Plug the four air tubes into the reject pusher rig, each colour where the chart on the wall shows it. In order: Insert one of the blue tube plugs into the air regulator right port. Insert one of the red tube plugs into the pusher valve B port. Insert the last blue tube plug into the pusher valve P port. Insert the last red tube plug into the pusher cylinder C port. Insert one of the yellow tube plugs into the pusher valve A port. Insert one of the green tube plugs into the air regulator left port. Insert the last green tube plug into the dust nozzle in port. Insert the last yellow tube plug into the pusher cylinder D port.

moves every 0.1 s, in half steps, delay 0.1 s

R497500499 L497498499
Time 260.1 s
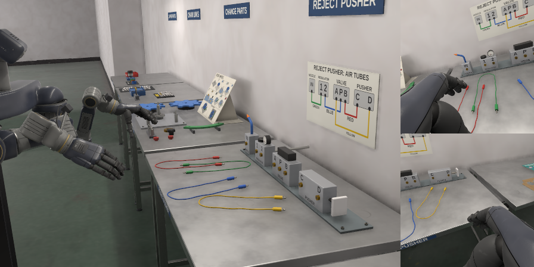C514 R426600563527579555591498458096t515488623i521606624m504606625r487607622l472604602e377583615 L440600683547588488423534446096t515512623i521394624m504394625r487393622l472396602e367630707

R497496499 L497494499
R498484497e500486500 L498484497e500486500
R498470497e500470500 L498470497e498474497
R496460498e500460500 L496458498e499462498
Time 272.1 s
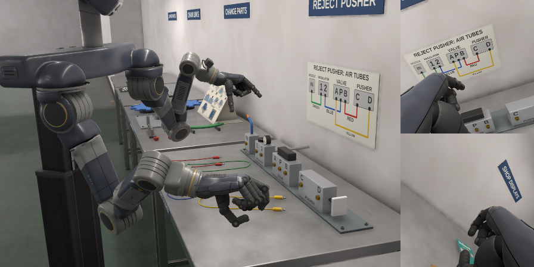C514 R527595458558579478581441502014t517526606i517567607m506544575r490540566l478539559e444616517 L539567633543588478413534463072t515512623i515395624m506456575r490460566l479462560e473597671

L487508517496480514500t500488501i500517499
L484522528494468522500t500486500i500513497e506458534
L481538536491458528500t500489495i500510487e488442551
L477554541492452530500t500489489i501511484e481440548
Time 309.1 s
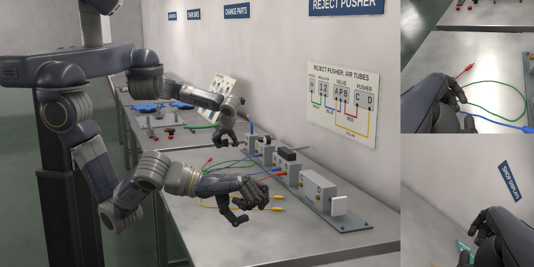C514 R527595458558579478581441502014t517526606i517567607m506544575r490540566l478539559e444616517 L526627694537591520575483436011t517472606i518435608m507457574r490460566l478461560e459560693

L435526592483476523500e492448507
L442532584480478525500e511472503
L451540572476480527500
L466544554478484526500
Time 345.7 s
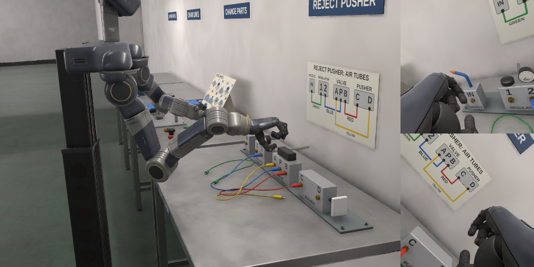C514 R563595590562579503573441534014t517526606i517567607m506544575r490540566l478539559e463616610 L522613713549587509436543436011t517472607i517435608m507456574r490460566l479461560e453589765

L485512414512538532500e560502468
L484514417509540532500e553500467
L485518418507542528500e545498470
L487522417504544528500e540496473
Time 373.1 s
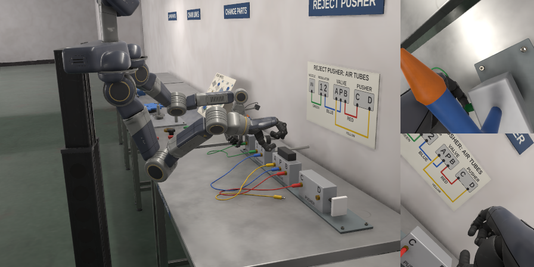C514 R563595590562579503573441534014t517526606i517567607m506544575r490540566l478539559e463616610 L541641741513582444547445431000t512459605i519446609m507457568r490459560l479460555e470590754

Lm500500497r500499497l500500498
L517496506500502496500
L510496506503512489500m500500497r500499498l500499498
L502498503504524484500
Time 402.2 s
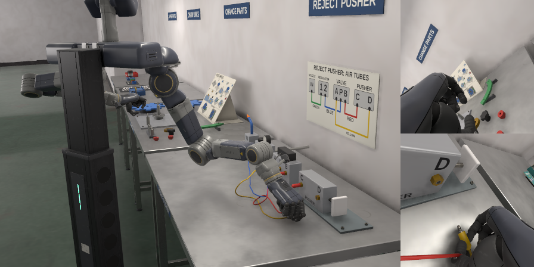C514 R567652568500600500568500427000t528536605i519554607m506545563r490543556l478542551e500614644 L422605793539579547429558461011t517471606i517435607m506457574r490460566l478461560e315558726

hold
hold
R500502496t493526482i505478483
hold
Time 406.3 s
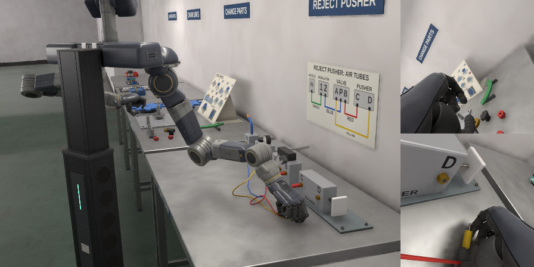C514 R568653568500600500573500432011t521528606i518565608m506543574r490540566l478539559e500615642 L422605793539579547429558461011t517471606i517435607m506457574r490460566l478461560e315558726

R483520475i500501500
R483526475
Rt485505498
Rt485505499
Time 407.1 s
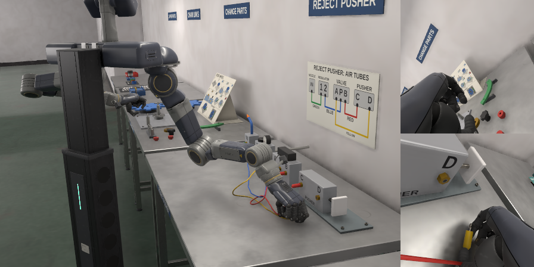C514 R568653568501600500573499431011t520528606i518565607m506543574r490540566l478539559e500614642 L422605793539579547429558461011t517471606i517435607m506457574r490460566l478461560e315558726

R482508473i499501502
R482496473t485506499
R482486473
R483484475i500499499
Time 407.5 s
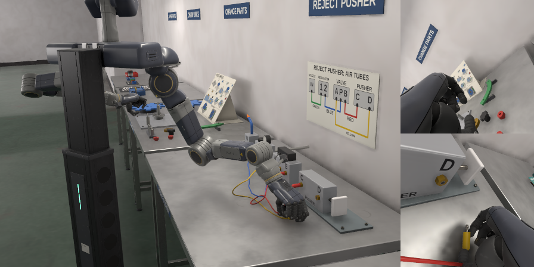C514 R568651568500600500573500431013t518527608i517566609m506543574r490540566l478539559e500614642 L422605792539579547428558461011t517471606i517435607m506457574r490460566l478461560e315558726

R484488477t486508497
R484498477t486508496
R486504476t487508496
hold
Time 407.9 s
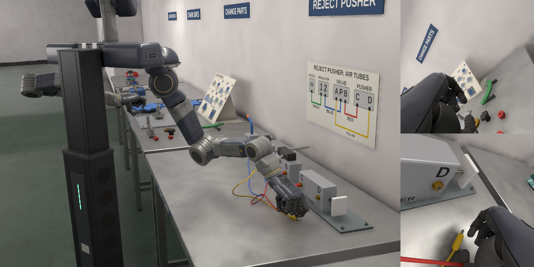C514 R568648568500600500573500432012t517528608i517566608m506543574r490540566l478539559e501614642 L422605793539579547428558461011t517471606i517435607m506457574r490460566l478461560e315558726

Rt488508496
Rt489508496
R484492477501500497500t489507496
R484472477500504496500t489507496
R485460478494516485500t490506496
R486456480486534471500
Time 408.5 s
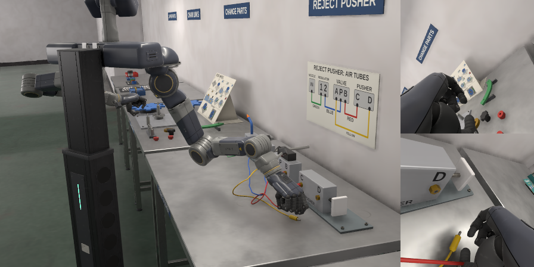C514 R567645568502600499571498430010t517530606i517566608m506543574r490540566l478539559e501614643 L422605793539579547428558461011t517471606i517435607m506457574r490460566l478461560e315558726

R484458484487546461500
R487460489490554455500
R490466490495560455500t493506497
R492474493503562457500t495505498e498492540
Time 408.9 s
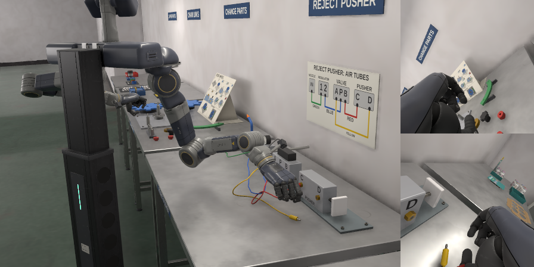C514 R567635567526595483540474412010t513530606i517566608m506543574r490540566l478539559e489618649 L422604792539579547428558461011t517471606i517435607m506457574r490460566l478461560e315558726

R494484497516566463500t498505498e538474550
R497494499526568473500t500504499e574458548
R499506503533568490500t503504499
R500518504540566505500t504503499
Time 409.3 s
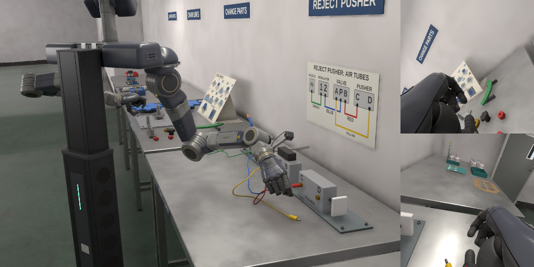C514 R567631567539588475480481404008t509531605i517566608m506543574r490540566l478539559e501609661 L422604792539579547428558461011t517471606i517435607m506457574r490460566l478461560e315558727

R504526502540562518500t505502500
R504534502539554528500t505500500
R503536501534544531500t505499501
R502538499526534529500t504499501
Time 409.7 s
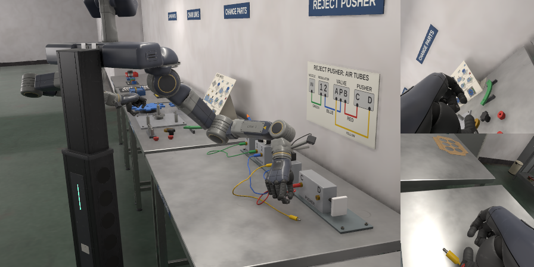C514 R567638569520597487444501417007t514532605i517566608m506543574r490540566l478539559e520597657 L422604792539579547428558461011t517471606i517435607m506457574r490460566l478461560e315558727

R502536499517522522500t503499501
R499532498510512513500t503499500
R499522498504506507500
hold
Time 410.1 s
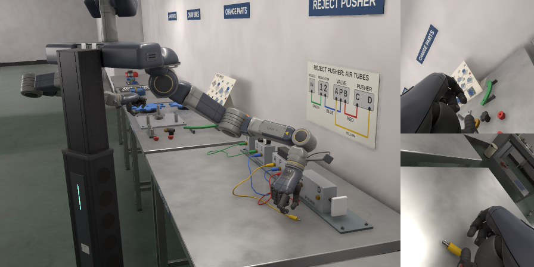C514 R566646570502600499429501429010t517530607i517566608m506543574r490540566l478539559e529589645 L422604792539579547428558461011t517471606i517435607m506457574r490460566l478461560e315558727

Rt502500500
hold
Rt502500500
R503508498t502500499
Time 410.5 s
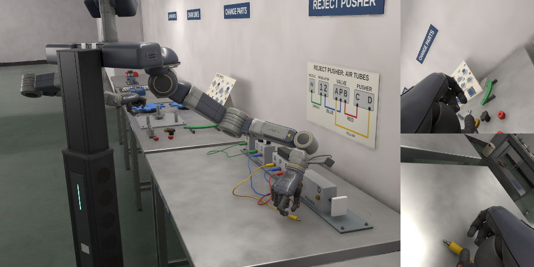C514 R566647570500600500429500430011t517529607i517566608m506543574r490540566l478539559e529589643 L422604792539579547428558461011t517471606i517435607m506457574r490460566l478461560e315558727

R510516501502502499500
R511522503
R507526500499502498500t502501499
R503524498499502498500
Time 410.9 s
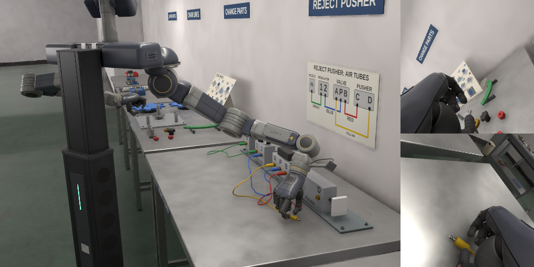C514 R568651571500600500428500431011t518528607i517566608m506543574r490540566l478539559e529589642 L422604792539579547428558461011t517471606i517435607m506457574r490460566l478461560e315558727

R501518497
R500510496t502501499
hold
hold
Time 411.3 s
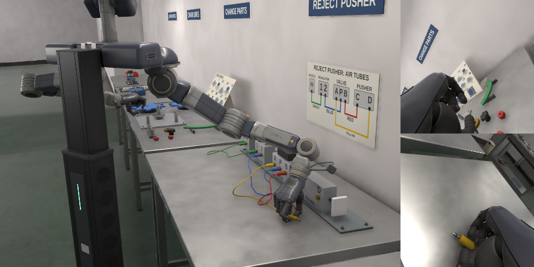C514 R569653571501600500428500431011t517528606i518565607m506543574r490540566l478539559e529589640 L422604792539579547429558461011t517471606i517435607m506457574r490460566l478461560e315558727

R501510497
R501514497
hold
R500514496
Ri500500502
Rt503501499
Rt501500500i500497502
R501508497i500496501
R501504497i500496501
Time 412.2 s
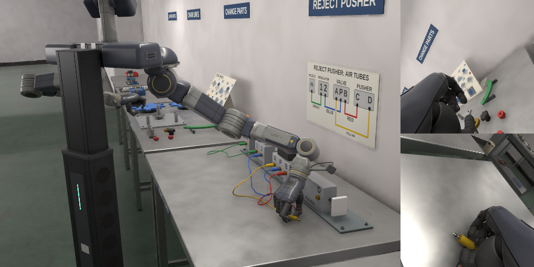C514 R568653571501600499428500431010t517529606i518565607m506543574r490540566l478539559e529589640 L422605792539579547429558461011t517471606i517435607m506457574r490460566l478461560e315558727

Rt501500500i501495500
hold
Ri500496501
Ri500496501
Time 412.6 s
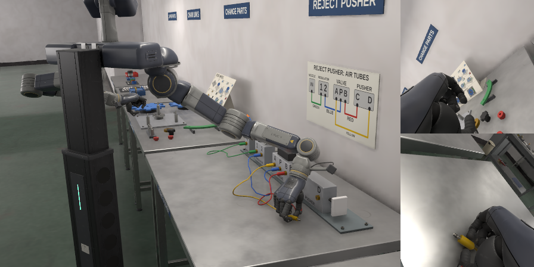C514 R569653571501600500428500431008t516528607i519559607m506543574r490540566l478539559e529589640 L422604792539579547428558461011t517471606i517435607m506457574r490460566l478461560e315558727

Ri500496501
Ri500495500
Ri500495500
Ri500495500
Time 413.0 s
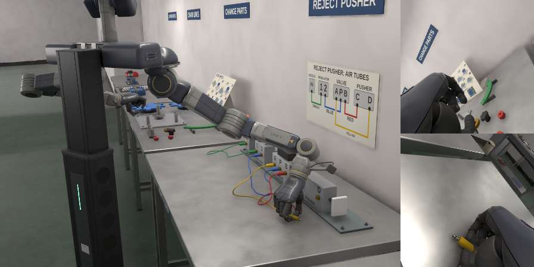C514 R568653571501600500428500431006t516528607i519555608m506543574r490540566l478539559e529589640 L422604792539579547428558461011t517471606i517435607m506457574r490460566l478461560e315558727

Rt502506498i501496498
Rt503517492i503487491m500500498r500500497l501500498
Rt504526485i505480483m500500497
Rt505527483i506477481m500500497r500500497l501500497
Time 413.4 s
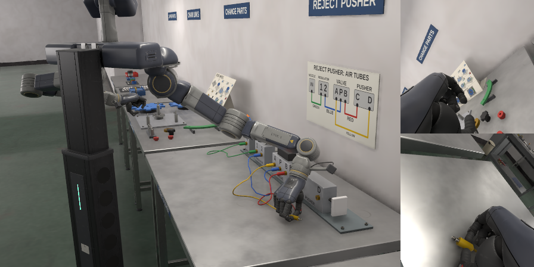C514 R569653571501600500428500431001t516532607i519553608m506543573r490540565l479539558e529589640 L422604792539579547428558461011t517471606i517435607m506457574r490460566l478461560e315558727

Rm500500497r500500497
Ri506476481m500500497r500500497l500500498
Rt507525483i506475480m500500497r500500497l500500498
Rm500500497r500500497l500500498
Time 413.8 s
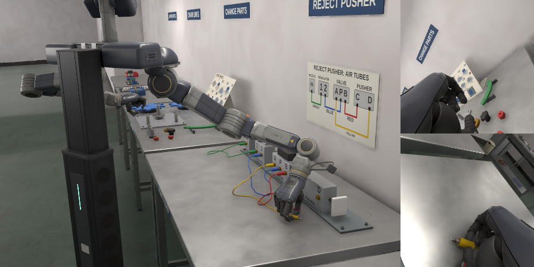C514 R569653571501600500428500431000t514534606i519554608m506543569r490540561l479540556e529589640 L422604792539579547428558461011t517471606i517435607m506457574r490460566l478461560e315558727

hold
R501500497i506474479m500500497r500501497l500501498
hold
hold
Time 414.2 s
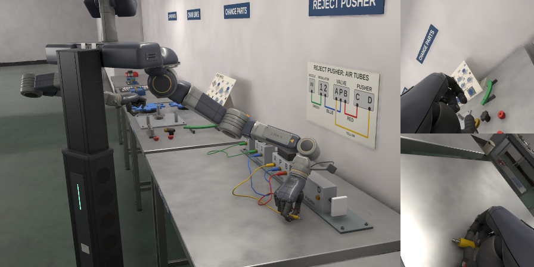C514 R569653571501600500428500431000t513535606i519554609m506543566r491540559l479540554e529589640 L422604792539579547428558461011t517471606i517435607m506457574r490460566l478461560e315558727

R498502497t508525482i507473477m500501498r499501499l500501498
R499500498
hold
Rm500501499r500501499
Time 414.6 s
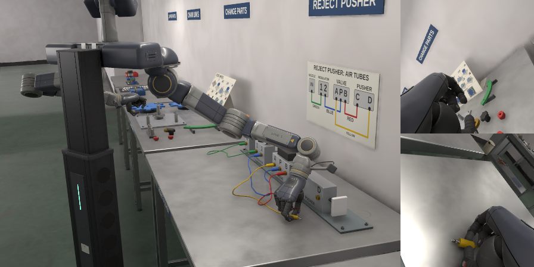C514 R569652571501600500427500431000t513535606i519554609m506544563r490542557l478541551e529589640 L422604792539579547428558461011t517471606i517435607m506457574r490460566l478461560e315558727

hold
R499500498
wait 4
Rt508524485i506475479m500500501
Rt506514492i503486489m500499504r500499502l501499502
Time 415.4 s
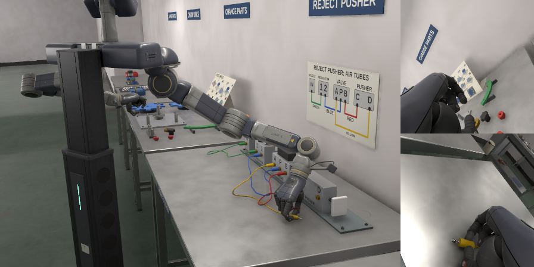C514 R569652571501600500428501431000t513535606i519554609m506545563r490542556l478541551e529589641 L422604792539579547428558461011t517471606i517435607m506457574r490460566l478461560e315558727

Rt505501499i500503497m500498508r500498506l501498505
Rt505494500i499510498m500497509l501498508
Rt504493500i498511499m500499507
Rt503493500i498509500m500500502r500500502
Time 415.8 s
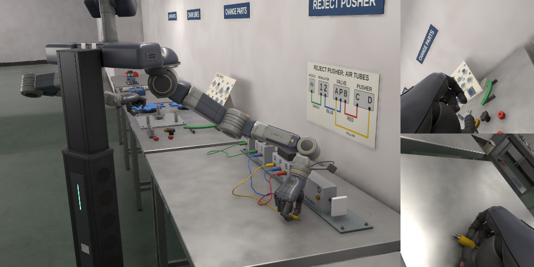C514 R569652571501600500428501431005t516532607i518561607m506542571r490540562l479539557e529589641 L422604792539579547428558461011t517471606i517435607m506457574r490460566l478461560e315558727

Rt503496500i499503501m500501502r500500502
Ri500499500r500500502l500500501
R499502498500496500500r500500502
R498506497500484500500r500500502
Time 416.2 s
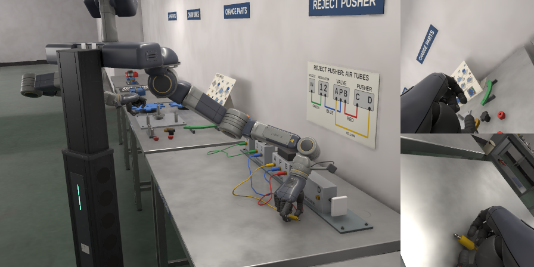C514 R569653571501600500428501431014t518526607i517566608m506543574r490540564l479539559e529589641 L422604792539579547428558461011t517471606i517435607m506457574r490460566l478461560e315558727

R498506497501474502500t501501499r500500502
R499506498501470502500t500501499
R499506498500476500500t500506498i501496499m500500499r500500499l500500499
R500504500500488500500t499510497i501492497m500500497r500500497l500500497
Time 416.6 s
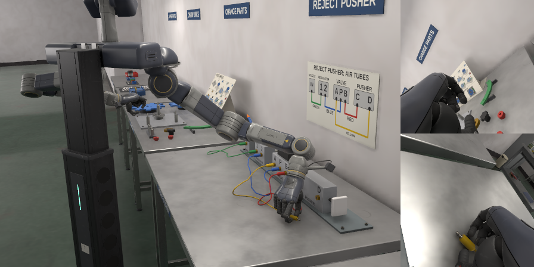C514 R569653570500600500442500418012t519527606i518565607m506543574r490540566l479539560e526593644 L422604792539579547428558461011t517471606i517435607m506457574r490460566l478461560e315558727

R500504500t500511496i502491496l501500497
Rt500506498i501494498m500500497r500500497
Rt500501500i500500501m500500497r500500497l501501497
R497500499500502500500t500500501m500500497
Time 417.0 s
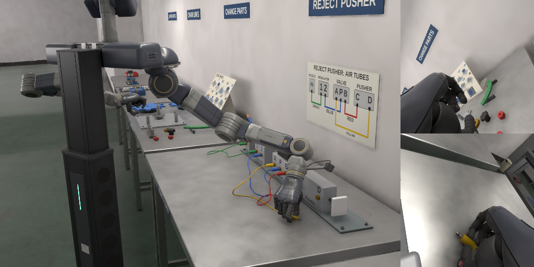C514 R569653571500600500445500416002t517534605i519559605m506543570r490540562l479539556e525594646 L422604792539579547428558461011t517471606i517435607m506457574r490460566l478461560e315558727

R497502499502514499500t501509497i501492498m500500497r500500497
R497502502502526499500t503519490i503483491m500500497r500501498l500501498
R496502500500520500500t504525484i504479486r500501498
Ri505479486m500501498r500501498l500501498
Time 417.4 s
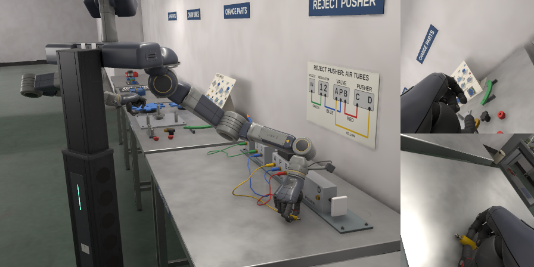C514 R569653571501600500436501423000t516535605i519557606m506543566r490541559l479541553e527592644 L422604792539579547428558461011t517471606i517435607m506457574r490460566l478461560e315558727

Rt505524485i504479486m500501498r499501498
Rt506523486m500501498l500501498
Rm500501498r499501498
Rt506524485i505478485r500501499
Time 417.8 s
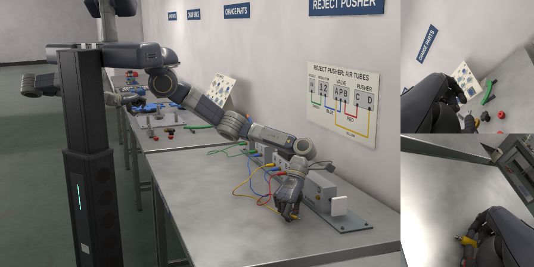C514 R569653571501600499435500424000t515537604i519557606m506544564r490542557l479542551e527592643 L422604792539579547428558461011t517471606i517435607m506457574r490460566l478461560e315558727

hold
hold
R499504498
R499500498
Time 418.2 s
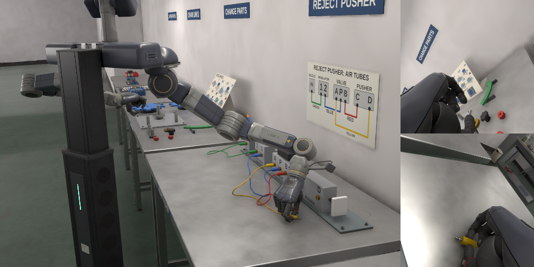C514 R569653571501600499435500424000t514537604i519557607m506545563r490542556l478542551e527592643 L422604792539579547428558461011t517471606i517435607m506457574r490460566l478461560e315558727

R498488497503500501500
R496472498504496500500
R495460499507482496500t507524484i505477483r500501499
R491458501512470493500e493500536
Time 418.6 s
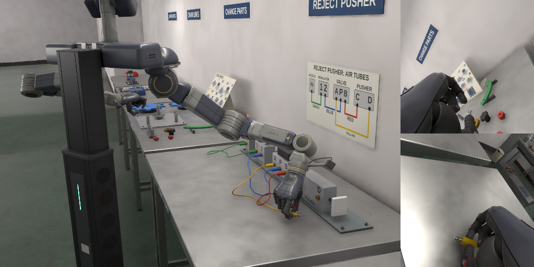C514 R568648571502600503440503420000t514537605i519557607m506545563r490543556l478542551e527592646 L422604792538579547428558461011t517471606i517435607m506457574r490460566l478461560e315558727

R489458502516458488500e492500539
R489460502519448485500
R487468501520444482500
R489478502519444477500
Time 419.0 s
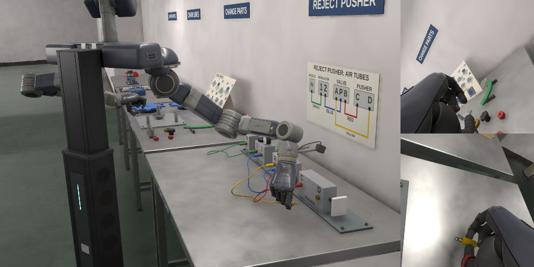C514 R567640572508598516468518407000t514537605i519557607m506545563r490543556l478542551e525592652 L422604792539579547428558461011t517471606i517435607m506457574r490460566l478461560e315558727

R494488501517444474500
R498498501515446473500
R504506502512452477500
R508512502509462479500
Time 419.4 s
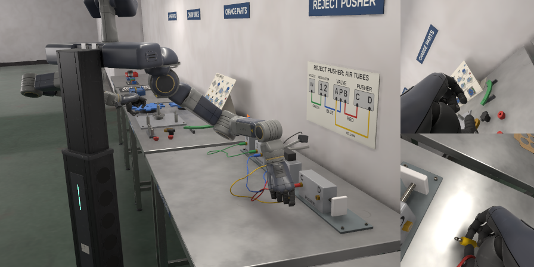C514 R567639574517592535517532407000t514537605i519557607m506545563r490543556l478542551e524594652 L422604792539579547428558461011t517471606i517435607m506457574r490460566l478461560e315558727

R510516501507474484500
R508516502506484490500
R505508501503492494500
hold
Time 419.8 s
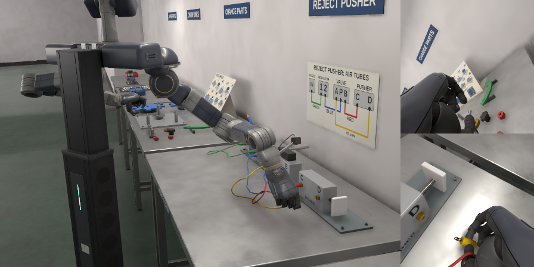C514 R569641574520589540533533411000t514537605i519557607m506545563r490543556l478542551e524595649 L422604792539579547428558461011t517471606i517435607m506457574r490460566l478461560e315558727

hold
hold
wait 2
R497500499
hold
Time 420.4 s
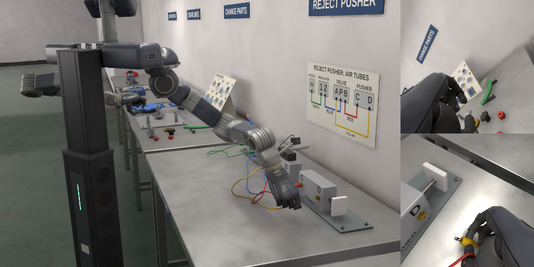C514 R569641575520589541533533411000t514537605i519557608m506545563r490543556l478542551e523595649 L422604792539579547428558461011t517471606i517435607m506457574r490460566l478461560e315558727

hold
R497500499
hold
R499500498500498500500
R499500494491490501500
R495500487478482501500
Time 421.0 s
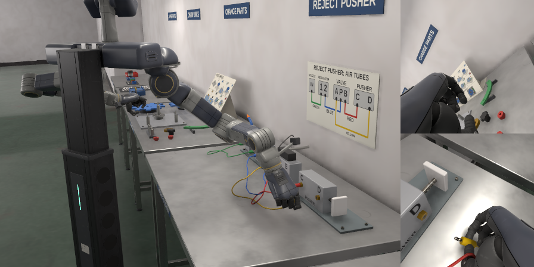C514 R569642574519590540534532412000t514537605i519557608m506545563r490543556l478542551e523595649 L422604792539579547428558461011t517471606i517435607m506457574r490460566l478461560e315558727

R492500482468472505500e474524510
R493504479462466506500e467528507
R492512474461464509500e463534503
R489518469462464510500
